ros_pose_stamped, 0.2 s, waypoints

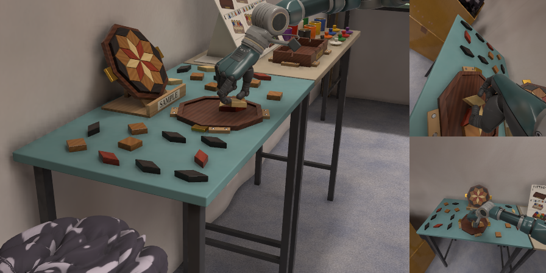R 594 -37 38, 16 -9 -98, 40 91 -1, 12, tips 18 27 107, 18 64 108, 6 45 62, -10 42 56, -22 41 51. Base. Camera 158 1147 479, 36 -85 -39, -92 -40 1
pose: {position: {x: 0.5937, y: -0.0375, z: 0.0383}, orientation: {x: 0.205, y: 0.975, z: -0.026, w: 0.088}}
gripper: {position: 0.0120}
thumb: {thumb_x: 0.0177, thumb_y: 0.0272, thumb_z: 0.1072}
index: {index_x: 0.0175, index_y: 0.0638, index_z: 0.1085}
middle: {middle_x: 0.0065, middle_y: 0.0446, middle_z: 0.0624}
ring: {ring_x: -0.0104, ring_y: 0.0422, ring_z: 0.0562}
little: {little_x: -0.0217, little_y: 0.0411, little_z: 0.0512}
base: {forward: 0.0000, left: 0.0000, turn_left: 0.000}

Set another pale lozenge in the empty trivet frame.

pose: {position: {x: 0.5930, y: -0.0372, z: 0.0288}, orientation: {x: 0.202, y: 0.975, z: -0.025, w: 0.088}}
gripper: {position: 0.0000}
thumb: {thumb_x: 0.0173, thumb_y: 0.0321, thumb_z: 0.1040}
index: {index_x: 0.0188, index_y: 0.0568, index_z: 0.1054}
middle: {middle_x: 0.0065, middle_y: 0.0447, middle_z: 0.0623}
ring: {ring_x: -0.0106, ring_y: 0.0425, ring_z: 0.0559}
little: {little_x: -0.0210, little_y: 0.0406, little_z: 0.0515}
